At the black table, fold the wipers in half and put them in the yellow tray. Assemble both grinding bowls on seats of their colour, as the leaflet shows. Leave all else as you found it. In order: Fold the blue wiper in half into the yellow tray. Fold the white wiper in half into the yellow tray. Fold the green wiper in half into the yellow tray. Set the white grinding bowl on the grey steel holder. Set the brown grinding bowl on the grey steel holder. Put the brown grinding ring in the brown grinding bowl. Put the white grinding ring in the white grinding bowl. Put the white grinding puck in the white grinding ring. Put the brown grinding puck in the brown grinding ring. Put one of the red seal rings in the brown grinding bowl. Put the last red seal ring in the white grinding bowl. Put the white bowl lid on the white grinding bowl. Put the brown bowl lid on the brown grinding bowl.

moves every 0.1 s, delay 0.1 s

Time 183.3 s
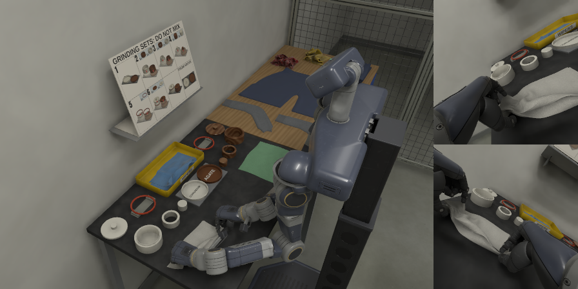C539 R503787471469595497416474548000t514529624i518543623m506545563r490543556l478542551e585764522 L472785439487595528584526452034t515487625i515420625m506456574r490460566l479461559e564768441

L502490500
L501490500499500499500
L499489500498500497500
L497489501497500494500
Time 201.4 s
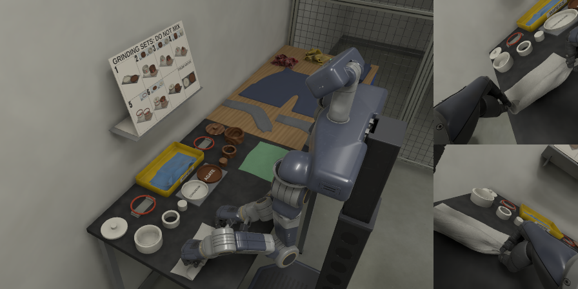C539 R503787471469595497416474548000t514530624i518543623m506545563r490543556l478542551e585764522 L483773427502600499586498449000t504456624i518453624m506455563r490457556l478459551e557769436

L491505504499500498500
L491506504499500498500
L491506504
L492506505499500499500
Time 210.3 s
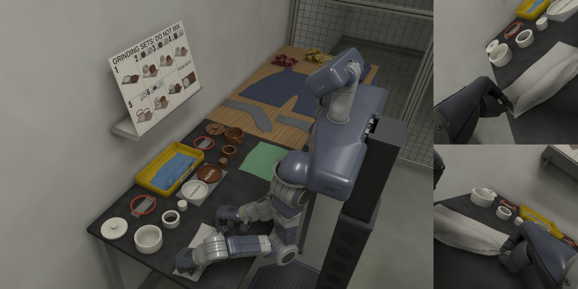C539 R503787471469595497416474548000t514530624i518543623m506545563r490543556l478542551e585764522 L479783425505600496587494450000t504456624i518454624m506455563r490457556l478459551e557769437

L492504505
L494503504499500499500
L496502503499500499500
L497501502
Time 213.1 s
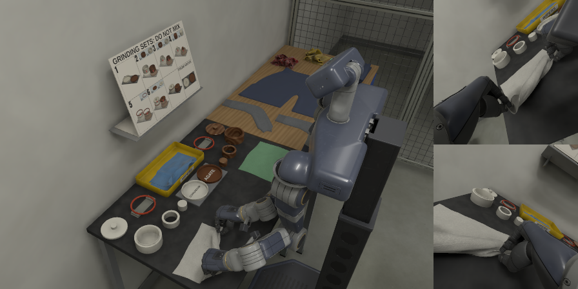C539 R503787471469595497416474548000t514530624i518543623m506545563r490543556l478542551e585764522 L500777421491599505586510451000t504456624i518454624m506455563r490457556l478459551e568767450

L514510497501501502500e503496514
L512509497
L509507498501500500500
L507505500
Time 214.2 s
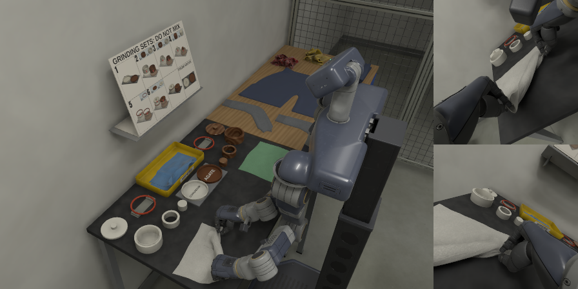C539 R503787471469595497416474548000t514530624i518543623m506545563r490543556l478542551e585764522 L506782420488599507586514450000t504456624i518454624m506455563r490457556l478459551e570765458

hold
L501498500
L500496500
L499493500500500499500
L498491501499500498500
L496490501499500498500
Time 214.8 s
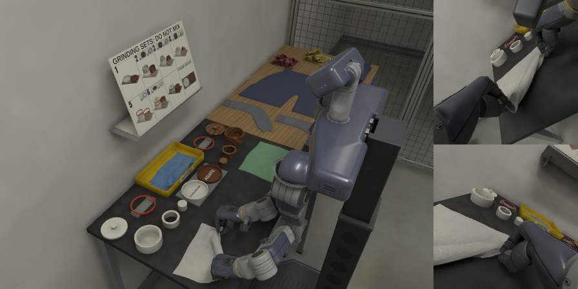C539 R503787471469595497416474548000t514530624i518543623m506545563r490543556l478542551e585764522 L505781419489599507586513451000t504456624i518454624m506455563r490457556l478459551e570765457

L495489501499499498500
L495489501499499498500
L495489502498500498500
L494490502498500498500
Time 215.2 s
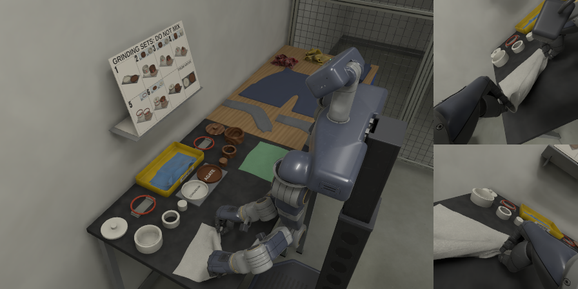C539 R503787471469595497416474548000t514530624i518543623m506545563r490543556l478542551e585764522 L503776420492600505587509451000t504456624i518454624m506455563r490457556l478459551e568766452

L494492501499500497500
L493492501499500497500
L492492502498500497500
L492493503498500497500
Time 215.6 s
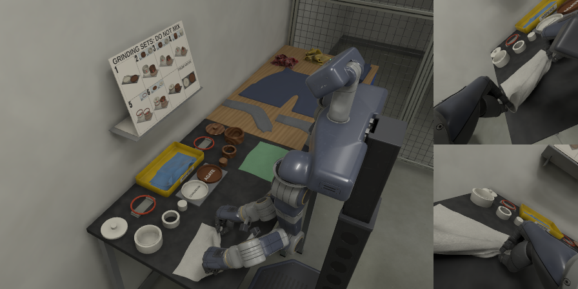C539 R503787471469595497416474548000t514530624i518543623m506545563r490543556l478542551e585764522 L500773420497600503587504451000t504456624i518454624m506455563r490457556l478459551e564768447

L492494503498500497500
L491494503497500496500
L490494503497500496500
L490495503498500496500
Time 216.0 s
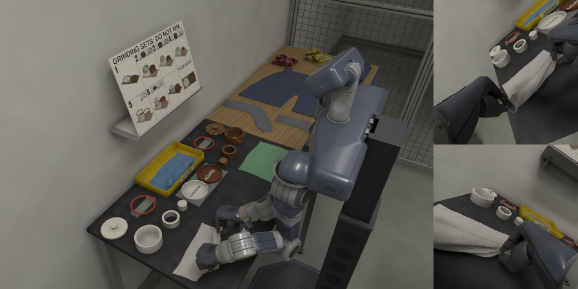C539 R503787471469595497416474548000t514530624i518543623m506545563r490543556l478542551e585764522 L496770421502600499587497451000t504456624i518454624m506455563r490457556l478459551e560768441

L491496502498500497500
L492497502498500497500
L495497502499500498500
L497498502499501499500
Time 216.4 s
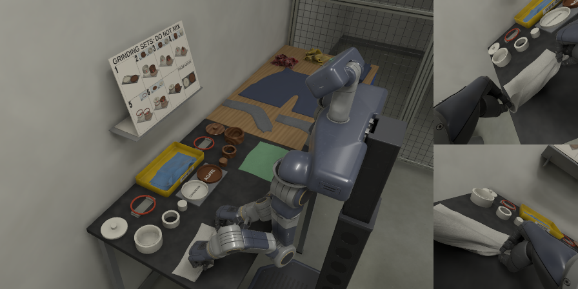C539 R503787471469595497416474548000t514530624i518543623m506545563r490543556l478542551e585764522 L491769422508600496587491451000t504456624i518454624m506455563r490457556l478459551e554768435

hold
L501499500500500500500
hold
hold
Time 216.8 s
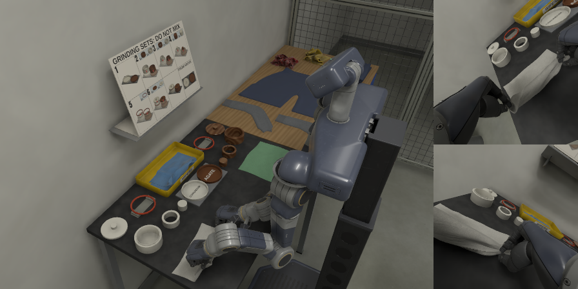C539 R503787471469595497416474548000t514530624i518543623m506545563r490543556l478542551e585764522 L490768422509599495586489451000t504456624i518454624m506455563r490457556l478459551e553768434

hold
Rt504531489i505476485r500500501 L504501499501500501500
Rt503517495i501495496m500499504r500500503l501499503 L506502498501500502500
R502499500t501497500i498520503m500499506r500498508l501497505 L508503498501500503500
Rt501488501i498525503m500498508r500498505l501498507 L508503499501500503500
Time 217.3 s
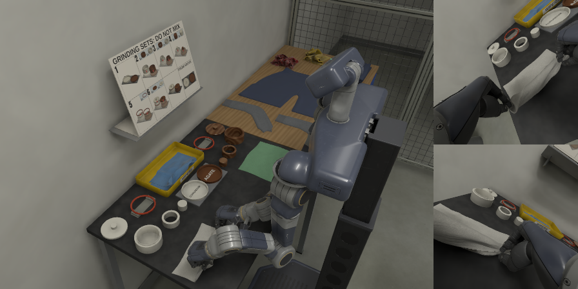C539 R503787471469595497416474548000t514531624i518545623m506544564r490542557l478542552e585764522 L491769422508600496587491451000t504456624i518454624m506455563r490457556l478459551e555768436

Rt501485501i498526501r500499503 L507503498501500502500
R501499500t501491501i499516500m500499504r500500502l500500503 L507503498501500502500
R501499500t500497500i499507500m500500502 L507504498501500502500
Rm500501502r500500502 L507503498501500502500
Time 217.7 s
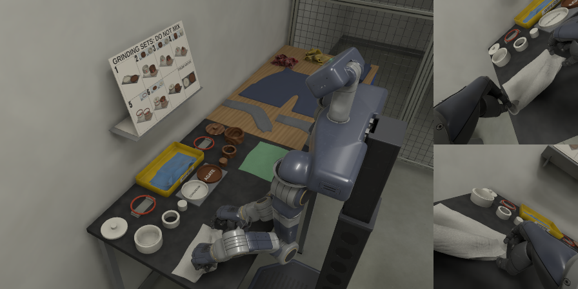C539 R503787471469595497416474548024t515519625i515573625m506542572r490541563l479539559e585764522 L494771421504600498587495451000t504456624i518454624m506455563r490457556l478459551e558768439

R502499500r500500502 L508503499501500502500
Rt500501500i500499500 L508503499501500503500
R502499500 L507503498502500503500
L507503498502500502500
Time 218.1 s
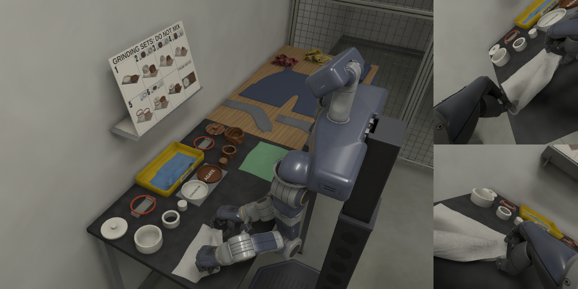C539 R503787471469595497416474548026t515519625i515575626m506543574r490541565l479539559e585764522 L496773420501600499587499451000t504456624i518454624m506455563r490457556l478459551e562768443

L507503498501500502500
L507503498501500502500
hold
L503500500500500501500
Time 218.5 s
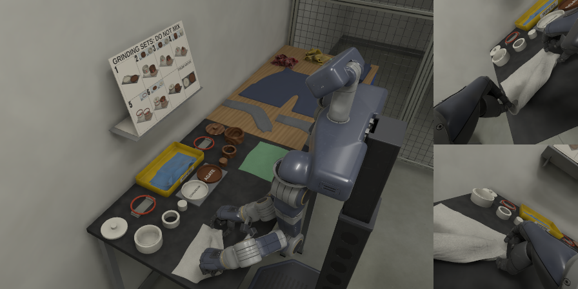C539 R503787471469595497416474548025t515519625i515574626m506543574r490541566l479539559e585764522 L499774419497600502587503451000t504456624i518454624m506455563r490457556l478459551e564768446

hold
hold
R502497500 L503501500
R502495500 L505502500501500501500
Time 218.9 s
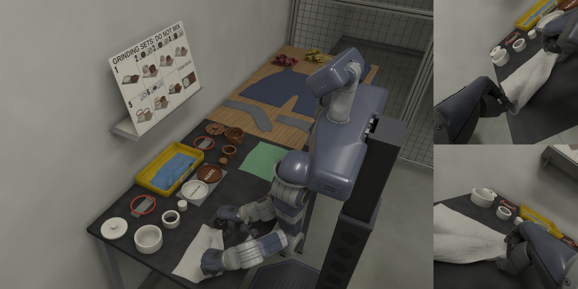C539 R503787471469595497416474548025t515519625i515574626m506543574r490541566l479539559e585764522 L499774419497600502587504451000t504456624i518454624m506455563r490457556l478459551e564768447

R502494500 L507503499501500502500
R502493500 L509505498501500502500
R503492500 L509506498501501502500
R503492501 L509506498501500502500
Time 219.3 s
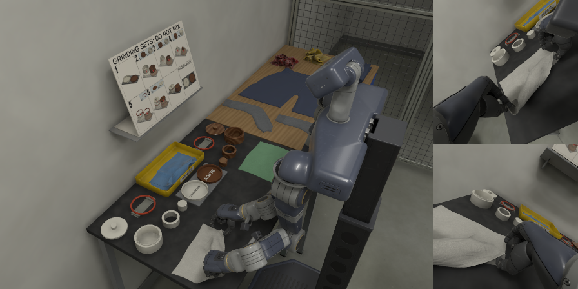C539 R504784471469595497416474548025t515519625i515574626m506543574r490541566l479539559e585764522 L501776419495600503587506451000t504456624i518454624m506455563r490457556l478459551e566767450

R502492501 L509506498501500502500
R501492502 L509507498501500502500
R501492502 L508507498501500502500
R500492502500500499500 L508507498
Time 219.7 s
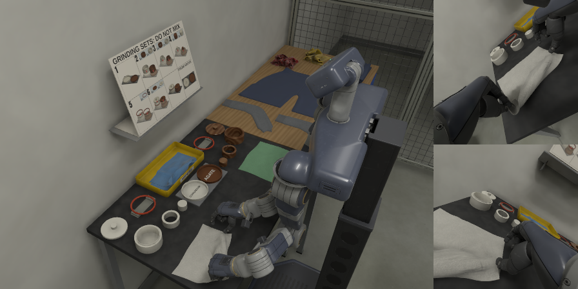C539 R504781471469595497416474548025t515519625i515574626m506543574r490541566l479539559e584764522 L505779418492600505586510451000t504456624i518454624m506454563r490457556l478459551e568766454

R498493504499500498500 L508507498501500501500
R497493506498500497500 L508507499
R495492507497500495500 L507508499500500501500
R494492508497500494500 L507508498500500501500
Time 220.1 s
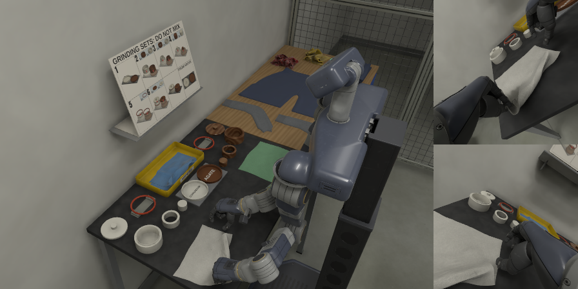C539 R503778472472596496416477549025t515519625i515574626m506543574r490541566l479539559e583763522 L508783417490599506586512451000t504456624i518454624m506454563r490457556l478459551e569765456

R493494508497499495500 L506507498
R494495507497499496500 L505506499501500501500
R496495506498500496500 L504504499
R497496504499500497500 L503502499
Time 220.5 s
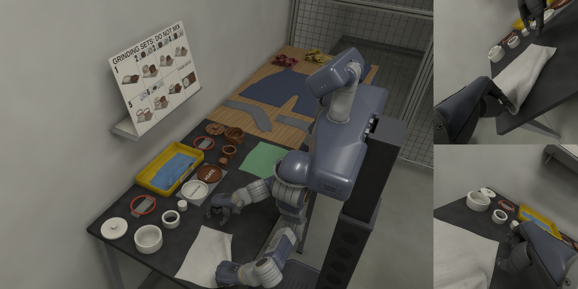C539 R500775476480598491414487549025t515519625i515574626m506543574r490541566l479539559e580762522 L510786416489599507586513451000t504456624i518454624m506454563r490457556l478459551e570765458

R499498503 L502501500
Le497500502
hold
hold
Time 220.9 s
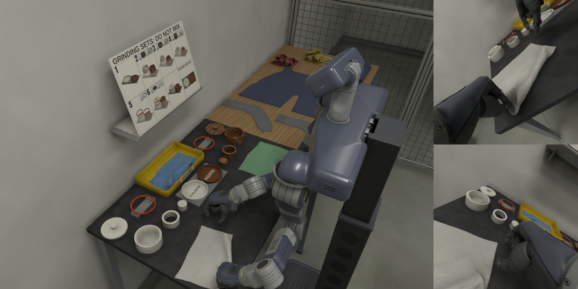C539 R499775477483598490413489549025t515519625i515574626m506543574r490541566l479539559e579762521 L510787416488599507586514451000t504456624i518454624m506454563r490457556l478459551e570765459

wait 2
Lt511494498i500503498m500500502r500501502l500501501
Lt508511501i497485502m500502506r500503506l501501503
Lt507518501i497475502m500502509r500502506l501502507
Lt511526501i497473502m500500506r500501505l500501505
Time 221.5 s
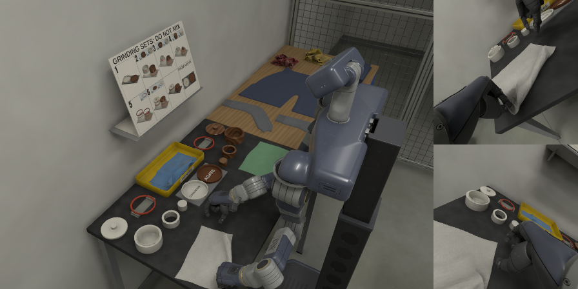C539 R499775477483598490413489549025t515519625i515574626m506543574r490541566l479539559e579762521 L510787416488599507586514451000t504457623i518453623m506455566r490458558l478460552e569765459

Lt506518500i498482500m500499504
Lt503509500i499493500m500500502r500500502l500500502
Lt501502500r500500502
Lm500501501
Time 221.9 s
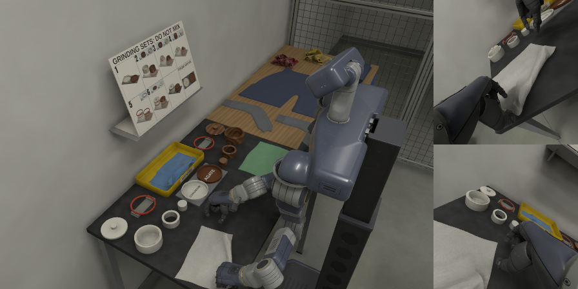C539 R499775477483598490413489549025t515519625i515574626m506543574r490541566l479539559e579762521 L510787416488599507586514451026t515481624i515425626m506456573r490459563l478461557e569765459

Lt500499500m500500501r500500502l500500501
Li500501500
hold
L502499500
hold
hold
L501499500
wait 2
L501499500499500501500
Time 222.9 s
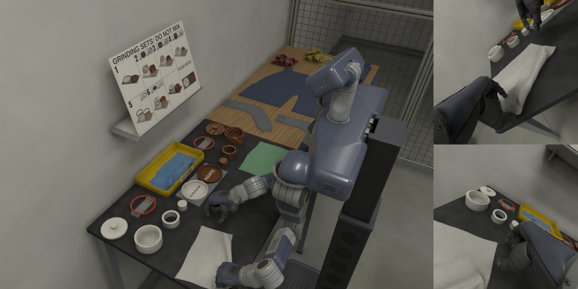C539 R499775477483598490413489549025t515519625i515574626m506543574r490541566l479539559e579762521 L510787416488599507586514451025t515481624i515426626m506456574r490459566l478461559e569765459

hold
hold
L502498501
hold
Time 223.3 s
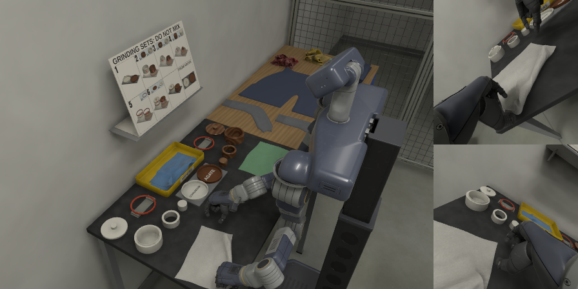C539 R499775477483598490413489549025t515519625i515574626m506543574r490541566l479539559e579762521 L510787416488599506586514451025t515481624i515426626m506456574r490459566l478461559e570764459

L501499500
hold
hold
hold
L501494501501500499500
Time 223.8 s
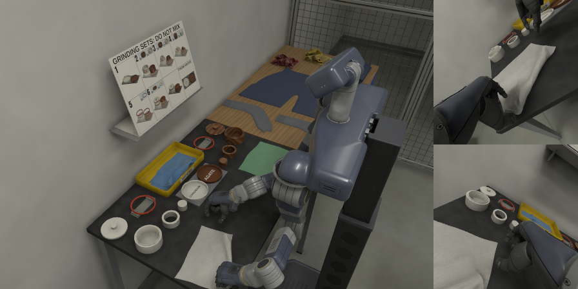C539 R499775477483598490413489549025t515519625i515574626m506543574r490541566l479539559e579762521 L510787416488599506586514451025t515481624i515426626m506456574r490459566l478461559e570764459

L501488501
L500482501501500498500
L499480501501501497500
L497483502501501497500
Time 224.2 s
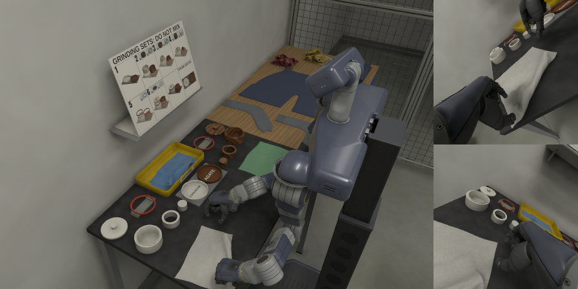C539 R499775477483598490413489549025t515519625i515574626m506543574r490541566l479539559e579762521 L510781416490599508586512451025t515481624i515426626m506456574r490459566l478461559e568765457

L495488503502500497500
L491491505502500497500
L486493507502500497500
L482494509502500497500
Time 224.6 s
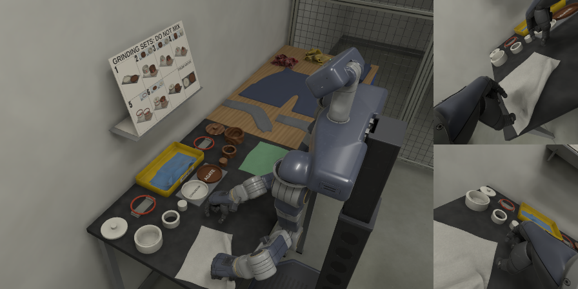C539 R499775477483598490413489549025t515519625i515574626m506543574r490541566l479539559e579762521 L506776418495599510586509450025t515481624i515426626m506456574r490459566l478461559e565767451

L479495511502500498500
L477496512502500498500
L476496512502501498500
L476497512502501498500
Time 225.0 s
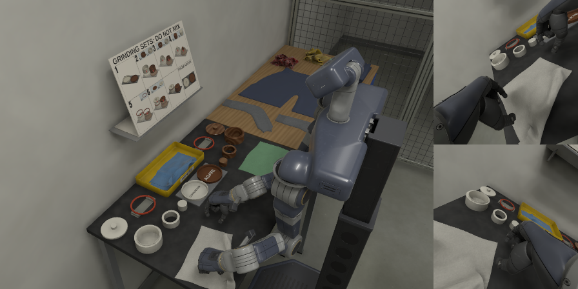C539 R499775477483598490413489549025t515519625i515574626m506543574r490541566l479539559e579762521 L496774423500599513587507450025t515481624i515426626m506456574r490459566l478461559e562768444

L477498512502500498500
L478498511
L480499510501500499500
L480500510501500499500
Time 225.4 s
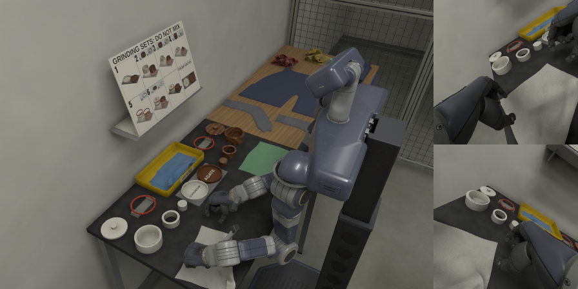C539 R499775477483598490413489549025t515519625i515574626m506543574r490541566l479539559e579762521 L486774428503599515586505450025t515481624i515426626m506456574r490459566l478461559e557769438

L480501510501500499500
L483501509
L486501508501500499500
L489500506
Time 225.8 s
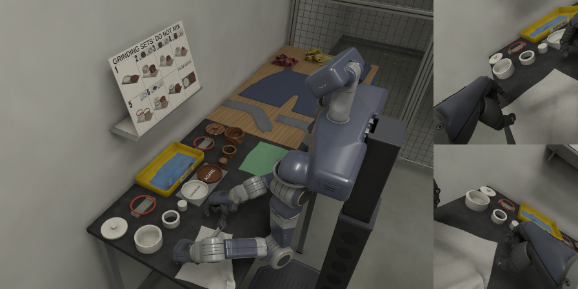C539 R499775477483598490413489549025t515519625i515574626m506543574r490541566l479539559e579762522 L477774432505598517586504450025t515481624i515426626m506456574r490459566l478461559e553768434

L493500504
L497500502
hold
hold
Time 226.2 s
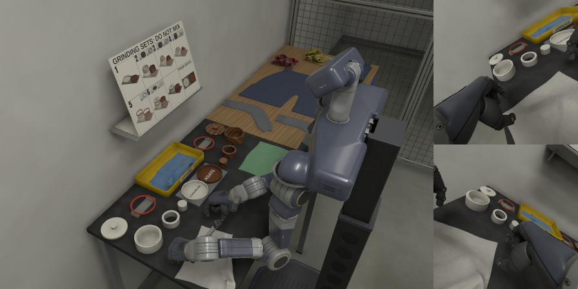C539 R499775477483598490413489549025t515519625i515574626m506543574r490541566l479539559e579762521 L474775433506598517586504450025t515481624i515426626m506456574r490459566l478461559e550768433

R499502499500499499500t500496500i500503500 L503502499499498500500t499504500i500496500
R497505498499497498500t500491500i500508500 L504505497499496500500t499508500i500492500
R496508497499495497500 L504508494498494500500t500508500
R496511496500494496500 L505510493498494501500
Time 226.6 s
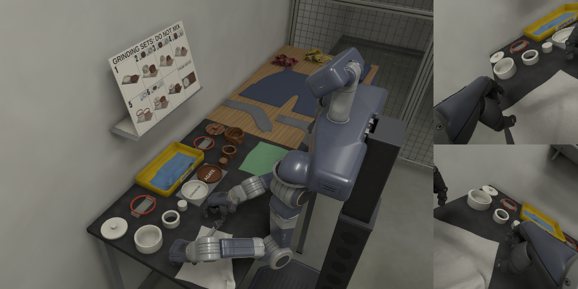C539 R498776476485598489412492546033t515514625i515580626m506543574r490541566l479539559e578761521 L475777432505599516588503453033t515486624i515420626m506456574r490459566l478461559e552768434

R495513496500495496500 L506512493498494500500
R495514496499495496500 L505513494498494500500
R496515497499496497500 L504514494498495500500
R496514498499497499500 L504514495499497500500
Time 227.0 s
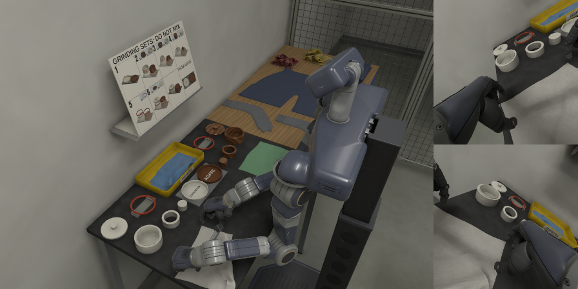C539 R496783474492599488408498539037t515511625i515582626m506543574r490541566l479539559e577761522 L476782429504599514592502462037t515489624i515418626m506456574r490459566l478461559e557769438

R497513498500497500500 L504514497499498500500
R499512499500498500500 L503512498500498500500
R500509499 L503509499
R500506500 L502505499
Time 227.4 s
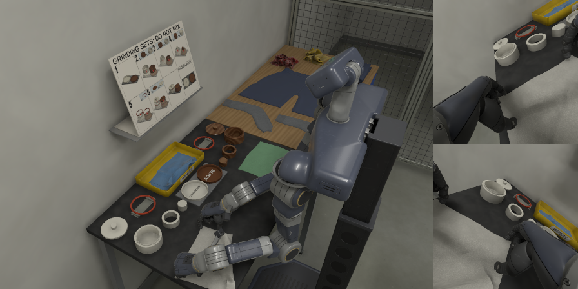C539 R494789473494599487407499536037t515511625i515582626m506543574r490541566l479539559e577761522 L477788427504599514594501465037t515489624i515418626m506456574r490459566l478461559e561768440

L501502500
L501500500
R501500500
hold
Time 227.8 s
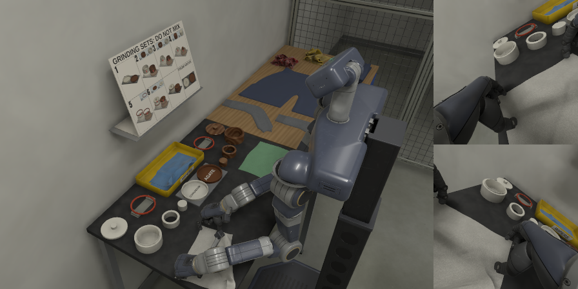C539 R494790473494599487407499536037t515511625i515582626m506543574r490541566l479539559e578761522 L477790427504599514594501465037t515489624i515418626m506456574r490459566l478461559e561768441

hold
R501500500 L501501501
R501502500 L501502501
R501503500 L502503501
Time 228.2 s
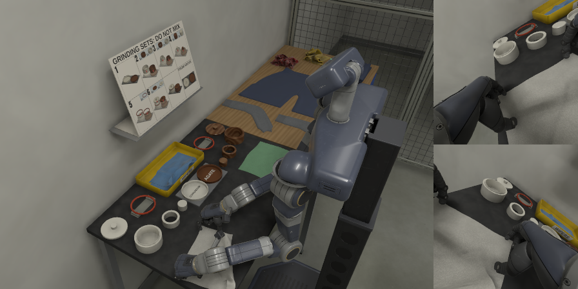C539 R494790473494599487407499536037t515511625i515582626m506543574r490541566l479539559e578761522 L477790427504599514594501465037t515489624i515418626m506456574r490459566l478461559e561768441

R501503500 L502503501
R502503500 L502503501
L501504501
R501503500
